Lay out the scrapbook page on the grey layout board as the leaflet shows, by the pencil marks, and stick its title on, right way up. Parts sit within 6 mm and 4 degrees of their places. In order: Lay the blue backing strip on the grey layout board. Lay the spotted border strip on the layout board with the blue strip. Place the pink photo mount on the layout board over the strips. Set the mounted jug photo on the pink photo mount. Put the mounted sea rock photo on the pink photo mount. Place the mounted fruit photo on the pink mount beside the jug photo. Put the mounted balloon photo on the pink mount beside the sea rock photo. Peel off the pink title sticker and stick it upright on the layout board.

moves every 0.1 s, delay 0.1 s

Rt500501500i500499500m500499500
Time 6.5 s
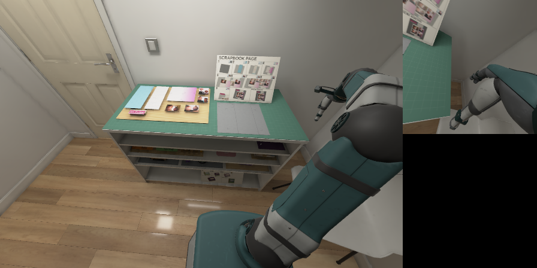C548 R642601383501600499564500577096t515488623i521606624m504606625e570539291 E505548

R493500502502499499500t500512501i500488501m500488500
R481500506504497497500t500511501i500487501
R467500511506494495500t500514501i500487501m500488500
R457500516509492493500t500513500i500488500m500488500
R450500517510491493500t500513500i500489500m500488500
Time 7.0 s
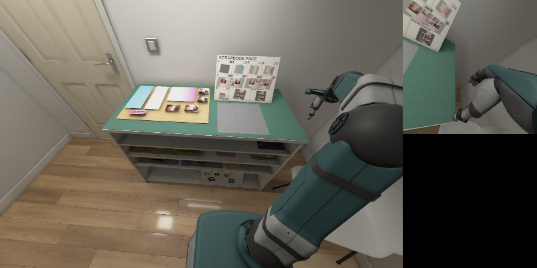C548 R630601387507599509557489581071t515504625i521589626m504591625e563535287 E505548

R446500516510490494500t500502500i500497500m500493500
R444501516510490494500t500511500i500495500m500497500
R444501515511490495500t500503500i500497500m500496500
R444501514510490496500t501515499i500490499m500495499
R444501512509489497500t500499500i500499500m500499500
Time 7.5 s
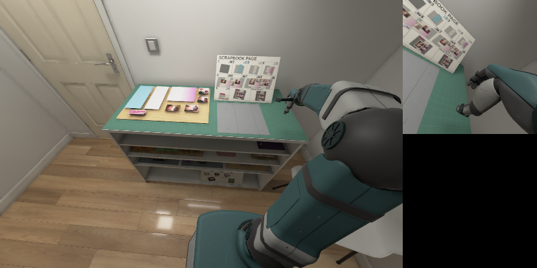C548 R602601396514594530539467586050t515516624i521579625m504581625e552532278 E505548

R443502510508489497500m500499500
R443502509508489498500
R443502507508489499500
R443502506507489499500
R442502504507489499500
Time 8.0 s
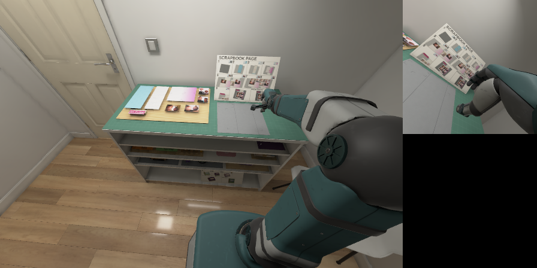C548 R573602400511588546519453586052t515513625i521580626m504580625e547531274 E505548

R442502502507489500500
R442502500506488500500
R443502499505488500500
R443502497505488500500
R443502495504488501500
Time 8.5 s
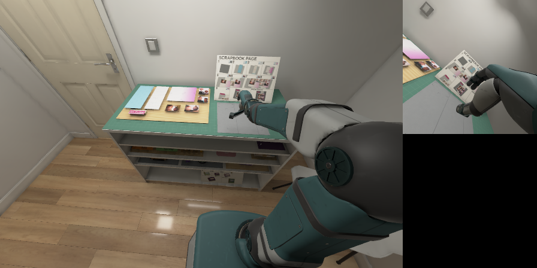C548 R547603401503583556503444583052t515513625i521580626m504580625e545530272 E505548

R443503492503488501500
R443502491503488501500
R443502489503488501500
R444502487503488501500
R445503485503488501500
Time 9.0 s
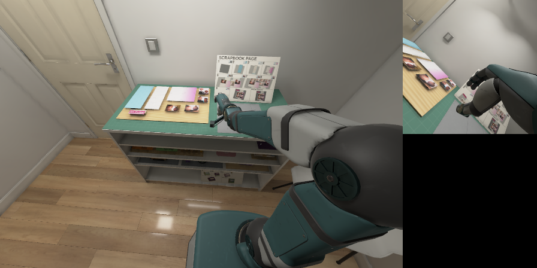C548 R515604395489579561484438577052t515513625i521580626m504580625e543530271 E505548

R445503483502488502500
R446503481501488502500
R447503479501488501500
R448503476501488501500
R448503474501488501500
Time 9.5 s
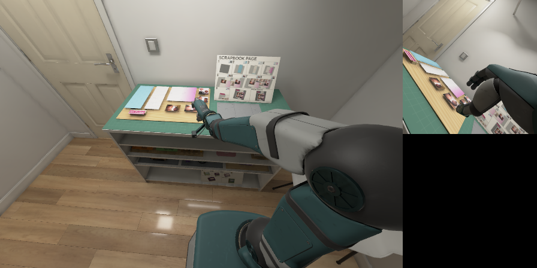C548 R490605386476577560471436571052t515513625i521580626m504580625e541530271 E505548

R450503472501488501500
R451503471501488501500
R452503469500488501500
R453504467500488501500
R454504465500488501500
